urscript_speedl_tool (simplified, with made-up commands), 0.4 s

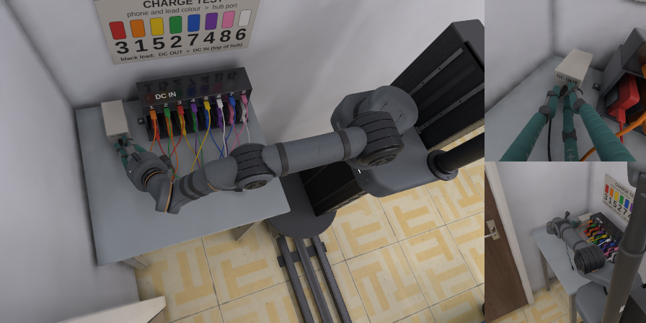R -217 917 421, -56 47 69, 28 -67 69, 22. Base. Camera 960, 16 91 39, 99 -17 0

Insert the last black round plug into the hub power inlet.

speedl(in_tool([0.001, 0.002, -0.056, 0.00, 0.00, 0.00]), a=5)
rq_move(211)
set_base([0.000, 0.000, 0.000])
